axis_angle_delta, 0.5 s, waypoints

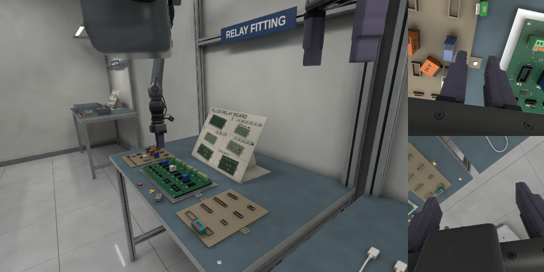R 329 -360 462, 0 0 -100, 0 -100 0, 94. L -15 459 84, -1 -1 -100, 47 -88 0, 24. Base. Camera 94 -671 443, 11 95 -28, 99 -13 -4

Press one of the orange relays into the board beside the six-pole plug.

right position: 0.0 0.0 0.0; rotation: -1.00 -0.07 0.05 0.1
left position: -3.0 14.9 -2.4; rotation: 0.57 -0.33 -0.75 0.7
base: 0.0 0.0 0.0
